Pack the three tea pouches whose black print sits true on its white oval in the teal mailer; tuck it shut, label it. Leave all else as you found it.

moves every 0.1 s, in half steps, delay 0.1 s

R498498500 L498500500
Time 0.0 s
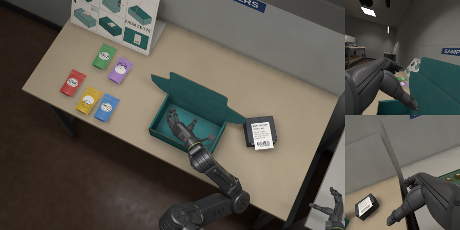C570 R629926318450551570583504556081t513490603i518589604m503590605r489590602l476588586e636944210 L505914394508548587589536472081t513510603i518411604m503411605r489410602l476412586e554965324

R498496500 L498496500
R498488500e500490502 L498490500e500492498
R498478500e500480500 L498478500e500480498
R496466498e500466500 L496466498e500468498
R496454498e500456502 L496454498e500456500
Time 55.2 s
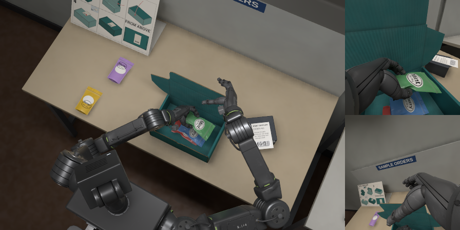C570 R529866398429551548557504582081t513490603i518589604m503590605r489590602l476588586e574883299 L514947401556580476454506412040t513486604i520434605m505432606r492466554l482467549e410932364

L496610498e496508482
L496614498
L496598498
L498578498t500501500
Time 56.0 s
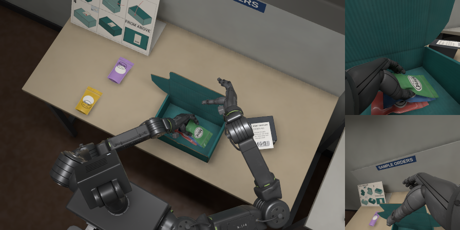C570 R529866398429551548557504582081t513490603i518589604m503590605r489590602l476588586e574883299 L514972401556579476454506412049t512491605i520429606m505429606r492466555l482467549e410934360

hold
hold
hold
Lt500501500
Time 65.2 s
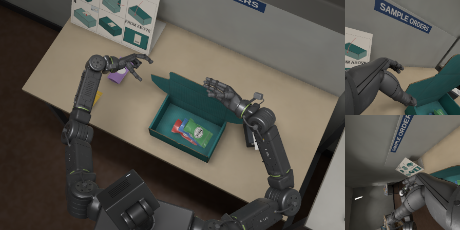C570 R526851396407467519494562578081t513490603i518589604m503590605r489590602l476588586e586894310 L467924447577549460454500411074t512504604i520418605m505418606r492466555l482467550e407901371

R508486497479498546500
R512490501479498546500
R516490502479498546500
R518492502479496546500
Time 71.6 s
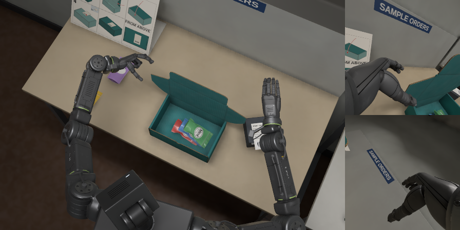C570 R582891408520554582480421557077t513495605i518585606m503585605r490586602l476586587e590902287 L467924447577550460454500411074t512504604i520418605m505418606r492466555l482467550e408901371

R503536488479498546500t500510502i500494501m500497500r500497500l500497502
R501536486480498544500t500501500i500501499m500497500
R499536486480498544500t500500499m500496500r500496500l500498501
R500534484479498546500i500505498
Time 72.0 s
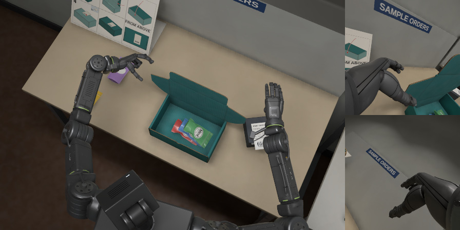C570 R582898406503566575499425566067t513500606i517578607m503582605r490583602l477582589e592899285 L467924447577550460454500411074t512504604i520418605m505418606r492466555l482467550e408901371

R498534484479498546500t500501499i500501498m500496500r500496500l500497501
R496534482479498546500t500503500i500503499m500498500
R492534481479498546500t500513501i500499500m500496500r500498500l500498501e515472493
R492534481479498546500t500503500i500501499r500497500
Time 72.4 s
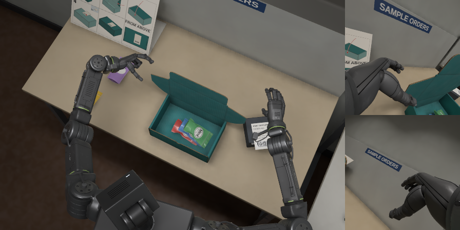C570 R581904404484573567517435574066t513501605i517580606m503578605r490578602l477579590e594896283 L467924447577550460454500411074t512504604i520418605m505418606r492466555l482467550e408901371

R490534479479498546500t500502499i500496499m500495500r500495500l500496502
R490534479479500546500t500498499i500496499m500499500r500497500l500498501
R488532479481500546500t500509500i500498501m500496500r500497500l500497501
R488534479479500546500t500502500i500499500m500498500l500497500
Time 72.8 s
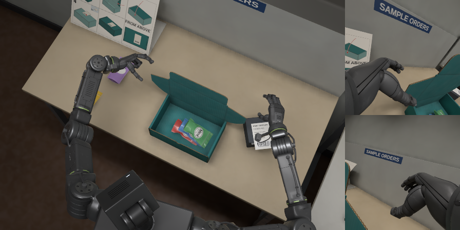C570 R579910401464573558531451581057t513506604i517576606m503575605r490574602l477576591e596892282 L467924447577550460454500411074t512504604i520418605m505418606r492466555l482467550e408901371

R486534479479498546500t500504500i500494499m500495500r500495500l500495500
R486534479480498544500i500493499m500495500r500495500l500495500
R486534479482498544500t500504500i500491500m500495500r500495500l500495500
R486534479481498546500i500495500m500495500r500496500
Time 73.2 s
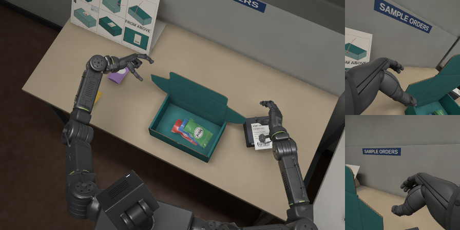C570 R576916397446567550541469586047t513511604i517570605m504569605r490569602l477570592e597889281 L467924447577550460454500411074t512504604i520418605m505418606r492466555l482467550e408901371

R486536477479498546500t500504500i500495500m500495500r500495500l500495500
R486536479479498546500t500501500i500498500m500498500r500496500l500497500
R486534479480498544500t500510498i500494499m500498499
R489524485487500533500t500501500i500498500m500498500
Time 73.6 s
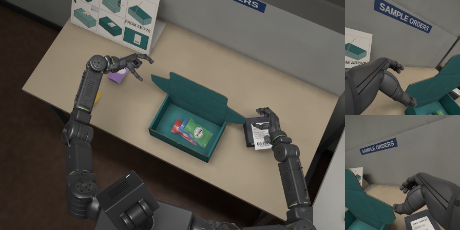C570 R574921394429556543546491588038t513514604i517565605m504564605r490564602l477565592e597891280 L467924447577550460454500411074t512504604i520418605m505418606r492466555l482467550e408901371

Rt500506500i500496500m500497500
Rt500497501i500501501m500499501
Ri500501500
Rm500501500
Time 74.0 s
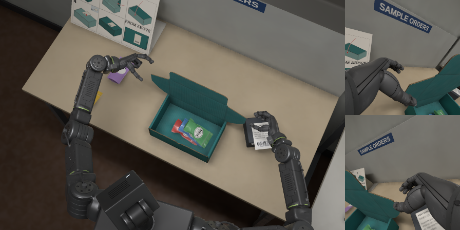C570 R573924393423550540546500589032t513518604i517562606m504562605r490564602l477565592e596894279 L467924447577550460454500411074t512504604i520418605m505418606r492466555l482467550e408901371

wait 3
Lt500501500i500499500m500499500r500500501
Lt500503500i499497500m500497500r500502510l500501503
Lt500505499i498495499m499495500r499493532l500500521
Lt500505499i498495499m498494500r497465545l497481538
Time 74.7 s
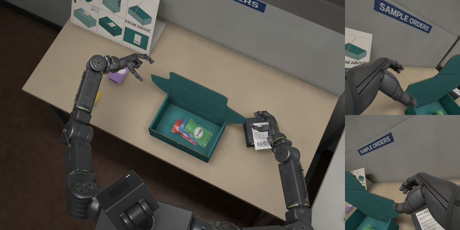C570 R573924393423550540546500589035t513516605i517563605m504563605r490564602l477565592e596894279 L467924447577550460454500411077t512506604i520416605m505417606r492467558l482467551e408901371

Lr498443533l494451533
Ll494447514
Lr500476500l496466497
Lr500492499l499487495
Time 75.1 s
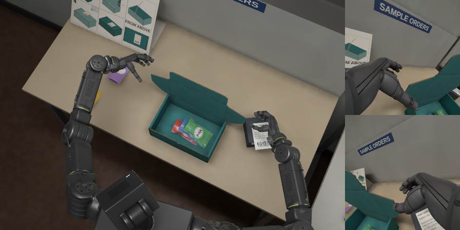C570 R573924393423550540546500589035t513516605i517563605m504563605r490564602l477565592e596894279 L467924447577550460454500411081t512510603i518411604m503411606r489418604l477426591e408901371

R496500498t500502500i500498500m500497500r500497500l500497500 L502500496t500498501i500503501m500502500r500502499l500503502
R483508504t500505499m500499500 L513508489t500492501i500508501m500508499r500509499
R469518513t500503500m500498500 L528518483t500489501i500512501m500511500r500511500l501508504
R456524518r500497500l500497500 L539524476t500489501i500512500m500512500r500512500l501509503
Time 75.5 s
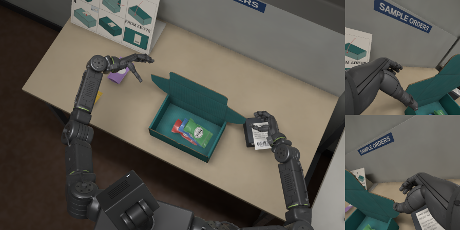C570 R572924393423550540546500589031t513518604i517561605m504561605r490561602l477563592e595894280 L468924447577550460454500411081t512508604i518415605m503414605r489416602l476418589e408901371

R452528521t500505499i500497499m500498499r500495500l500495500 L545528474i500511499m500512500r500512500l501511502
R450528521t500504500i500495500m500495500 L547530472500502500500t500496499i500511500m500512500r500512500l500512500
R454528522 L545528474t500496498i500512500m500512500r500512500
R466520515t500498500i500499500m500499500 L530518481t500493499i500512500m500512500r500512500l499504498
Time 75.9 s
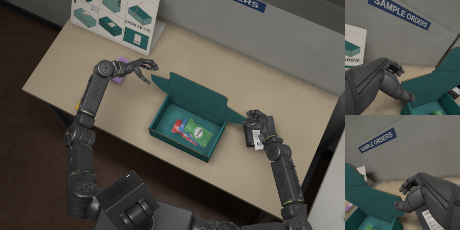C570 R565928396423550540546500589024t513522604i517558605m504559605r490557602l477558592e594897284 L475929443577550460454500411054t512497605i518430605m503430605r489431602l478433594e409905369

Rt500505499i500498500m500499500 L515508487t500490500i500510500m500511500r500505500l499502499
R492502501t499500500i500499500 Lt500488500i500505500m500505500r500505500l500505500
R496498498t500504500i500498500r500496500l500496500 Lt500495500i500505500m500506500r500505500l500505500
Rt500499501m500498500r500498500l500498500 Lt500495500i500505500m500506500r500505500l500505500
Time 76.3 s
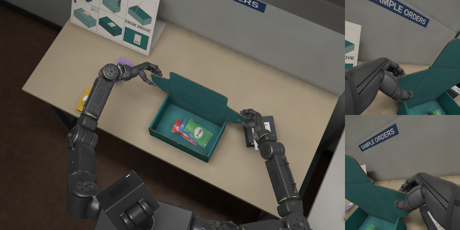C570 R561931398423550540546500589019t513525604i517556605m504556605r490556602l477558592e592898286 L478931441577550460454500411031t512487605i518443605m503443605r489441602l477438592e410907368

Rt500503500i501496500m500495500r500495500l500495500 L500498498t500495500i500505500r500505500l500505500
Rt500504500r500495500l500495500 Lt500495500i500505500m500506500r500505500l500505500
Ri500496500m500495500r500495500l500495500 Lt500494500i500505500m500506500r500505500l500505500
Rt500504500i500496500m500495500r500495500l500495500 Lt500494500i500505500m500506500r500506500l500505500
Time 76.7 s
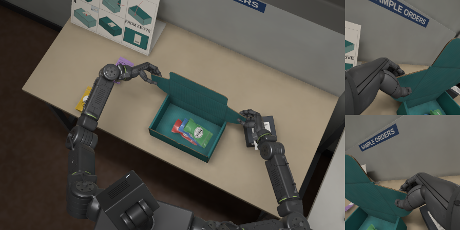C570 R561931398423550540546500589015t513526604i518553605m504553605r490552602l477553592e593898286 L479931441577550460454500411021t512481605i518448605m503448606r489447602l476444592e410907368

Rt500504500i500496500m500495500r500495500l500495500 Lt500494500i500506500m500506500r500506500l500505500
Rt500504500i500496500m500495500r500495500l500495500 Lt500494500i500506500m500505500r500506500l501505500
Rt500504500i500495500m500495500r500496500l501496500 Lt500494500i500505500r500505500l501505500
Rt500499500i500495500m500495500r500499500 Lt500494500l500505500
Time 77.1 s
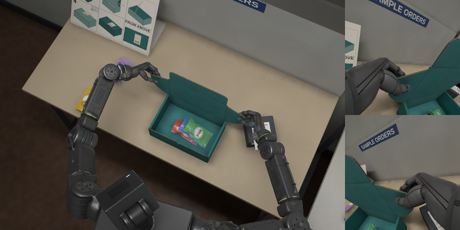C570 R561931398423550540546500589004t513531604i518548605m504546605r490545603l476546592e593898286 L479931441577550460454500411005t513474605i518455606m503456606r489455603l476451592e411907368

Rt500501500i500496500m500498500r500499499 Lt500494500
Rt500507498i499498499m500499499r500498499l500497500 Lt500496499i500503499m500503499r500505499l500506500
Rt501514495i499497497m500499498 Lt501491497i499506498m500504498
Rt501517494i499495497m500497498r500498499 Lt502485494i499509497m501506497r501503498
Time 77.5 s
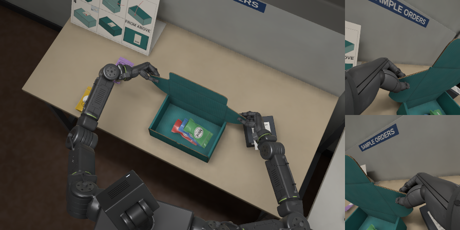C570 R561931398423550540546500589000t513531605i518544606m504544606r490544602l477543592e593898286 L479931441577550460454500411000t512470605i518457606m503457606r489458603l476457592e410907368

Lt502483493r501503499
Rt501514495i500493498m500496498r501497499 Lt502482493i499509496m501506497
Ri500493497m500495498 Lt501483494m500506498r501502499
Lr501503499
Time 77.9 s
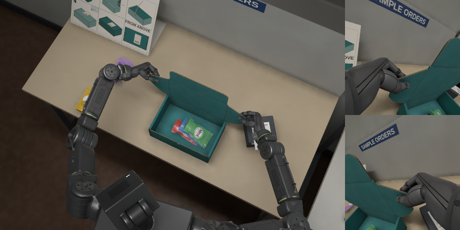C570 R561931398423550540546500589000t513533604i517545605m503545605r489544602l477542592e593898286 L479931441577550460454500411000t513470605i518459605m504459605r489460603l477460592e411907368

hold
hold
R497500494498510500500 L495500493500490500500
R491500487498518500500 L493500487500480500500
R482500480500530500500 L490500479500468500500
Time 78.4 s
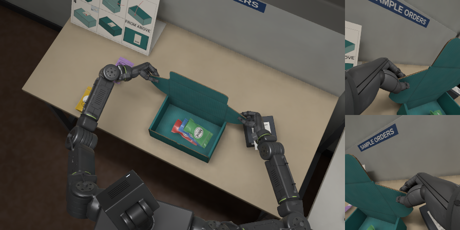C570 R561931398424550542548500587000t513533604i518544605m503544605r490544602l477542592e593898286 L479931441577550462456500410000t513470605i517459605m503459606r489460603l477460592e410908367

R478500476500538500500 L489500473500458500500
R478500476502546500500 L489500469500454500500i500508497
R480498478502552500500 L493500465500450498500
R480500480502556500500 L498500464500450498500
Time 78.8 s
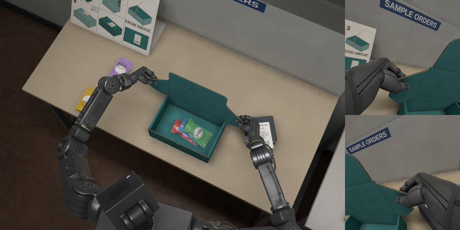C570 R558931395434551555564500577000t513533604i517544604m503544605r490544602l477542592e589906280 L477931438583551480477500403000t513470605i518460605m503459606r489460603l476460592e400913360

R478500480502556502500 L502500462500450496500
R476500482502556502500 L506500460500452496500i498506497m501505497r501504498l501501499
R474500481502556502500 L508498463500450496500
R473500485500554502500i500495498r500496498l501499499 L509498465500448498500
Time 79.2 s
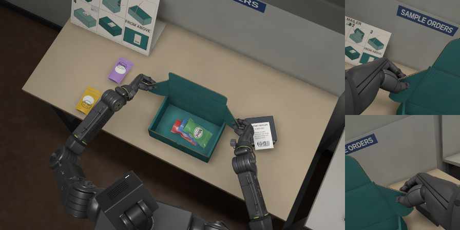C570 R555931392453550573584499555000t513533604i517544604m503544605r490544603l476542592e573923275 L476931433586551503504500400000t513470605i519460605m504460606r489460603l477461591e394918351

R471500487500554502500e378562516 L511498467500448498500
R469500489500550502500 L511498467500450498500
R465500491500546500500 L513500465500454498500r500501499l499499501
R463500492500540500500 L518500464500458500500
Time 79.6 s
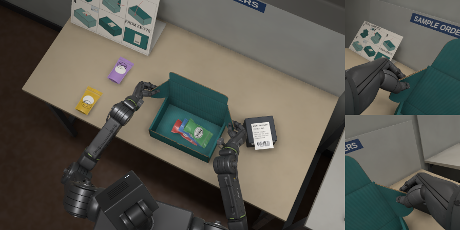C570 R551931391475550583596500529000t513533604i518544605m503544605r489543602l477541591e554934277 L478931429582550526530500405000t513470605i518459605m504460605r490461602l478461591e403929339

R460500496500534500500 L522500464500464500500e572534447
R460500500500530502500 L525500466500470500500e554522463
R457502504500526502500 L527500469500474500500e541512476
R457502504500524502500 L527502469500476500500e536510479
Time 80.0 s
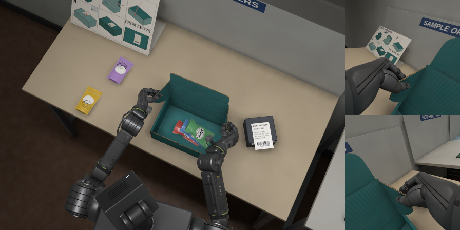C570 R546931390491550586599500510000t513534604i518546605m503544605r490542601l477541591e539938280 L481931424576550542548500413000t513470605i518459605m504460605r489461602l477460592e415936329

R458504502500520500500i499492497r500499500l500501500 L527502469500480500500e532508479
R460510494 L522508464500486498500e510506481
R461518484t499513495i499492498m501494497r500501500 L514516459e486502483
R464526474500500502500 L504526454e472502479
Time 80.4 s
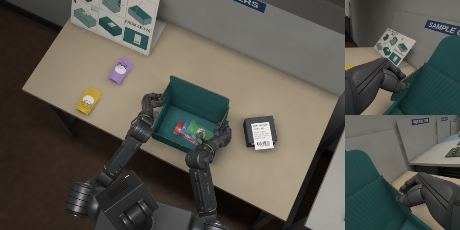C570 R541932390502550587600499499001t514534604i518549606m503546606r490541602l477542591e530939284 L483932420570550551558500419000t514470605i518457606m504458606r490462601l477460592e420937326

R467534467t498511496i499490497r500499500 L496532455
R473538465 L492538457
R477544468 L490542461i498512495m500509495l500501499
R481546468i499487496m501489495 L489546465
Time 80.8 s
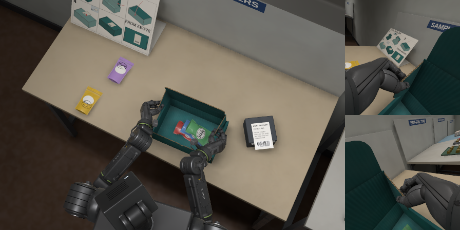C570 R537936385503549587600499497004t512534604i518552607m503549607r490541602l477542591e527939279 L481936414570549552559501420000t513469604i519455606m504456607r489461602l477460592e415938321

R485546470 L489548469
R488546475 L491548473498500502500
R490546477t500510496i500486495e507498469 L490548477498494502500e497502466
R492544479e509498473 L490546481496490500500e503502470
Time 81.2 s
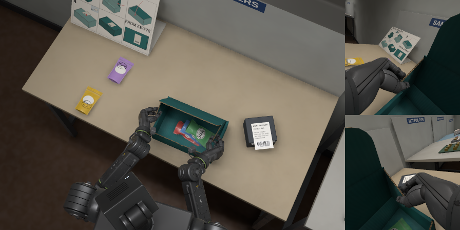C570 R535943380502549587600499498003t512534604i517551607m504548607r490541602l477542591e526940272 L479942409569549553560501420001t513469604i519454607m504456607r489461602l477461591e413938314

R492542483e508498477 L489544487496488500500e502502478
R493536487 L491538489496488500500t500485494r501503499e503502486
R495534489t501509497i499491497m500494497 L493534491498488500500i497514495e501502490
R497524494t500504499i499497499m500498499 L495526493
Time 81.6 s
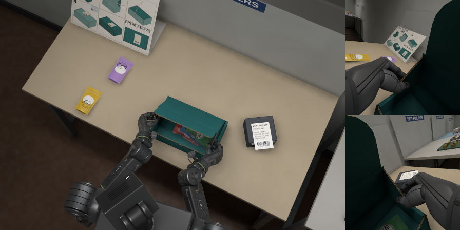C570 R534949377502549587600499498002t512533604i518548606m504546606r490541602l477542591e527939268 L477949407565549557566501425000t514469604i519456606m504457606r490461602l477461591e414939309

R496514498t500499500i500501500m500501500
Ri500502500m500502500r500502500l500502500
Rt500498500i500502500m500502500r500503500l500503500
Rt500498500i500503500m500503500r500503500l500503500
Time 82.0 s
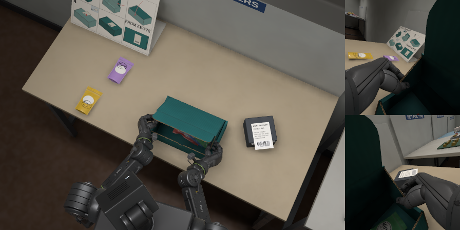C570 R534951377501550587600500499005t512532604i518550606m505547606r490541602l477542591e527939267 L477951406564549559568501427000t513469604i515457605m504458606r490462602l477461591e414939309

Rt500495500i500505500m500506500r500506500l500505500
Rt501489500i500510499m500510499r500516501l499513501
Rt501486500i499514498m499515498r500514500l499518501
Rt501490500i499510498m499510499
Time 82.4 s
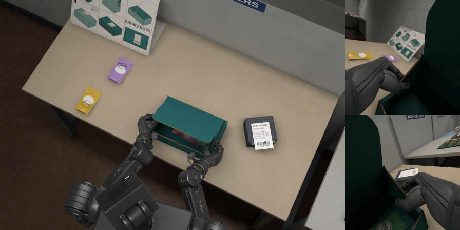C570 R534951377500550587600500499021t512524604i518558606m505556605r490553602l476553592e527939267 L477951406564549559568501427000t513469604i515458605m504458606r490462602l477461591e414939309

Rt500495500i500503500m499505500r500507500l501509500
Ri500498501 Lt499484494m499507497
hold
Rm500499500
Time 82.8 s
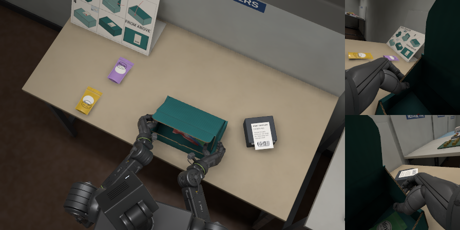C570 R534951377500550587600500499035t513516604i518564605m503563605r490562602l477565592e527939267 L477951407564549559568501427000t513469604i515458605m503459606r490462602l477461591e414939309

Rr500501500 Lt498484494i502511496m501504498
hold
hold
Li499508497
hold
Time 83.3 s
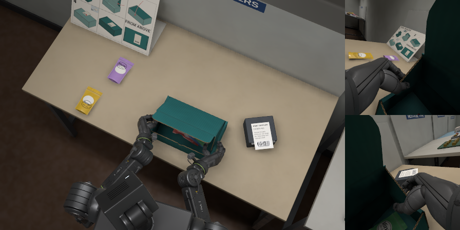C570 R534951377500550587600500499034t513516604i518563605m503562605r490563602l477565592e527939267 L476951406564549559568500427000t514470604i519458606m502459606r490462602l477461591e414939309

hold
hold
R500500500
Lt496484494m501505497
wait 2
R490492477503484494500t500499500m500501500e539494472 Lt495485495i499507497m501504498
R482486454505470490500t500498500i500501500m500502500r500501500l500501500e568484442 Lt495487495l500499501
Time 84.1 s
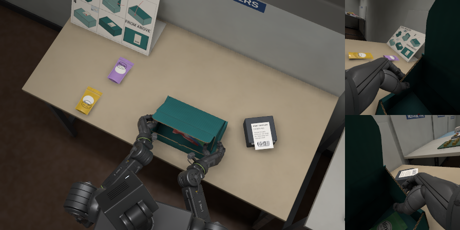C570 R534951377500550587600500500034t513516604i518563605m503562605r490563602l477565592e527939267 L476951406564550559568500427000t514470604i518457606m503459606r490462602l477461591e414939309

R484482442507458487500 Lt495488496i499506498
R491482445507452487500t500498500i500502500m500502500r500502500l500502500 Lt496488496
R510482461507452487500r500502500 Lt496489496m501503498l500501500
R526482476507452487500t500498500i500502500m500502500r500503500l500502500 Lt496489497m501503499
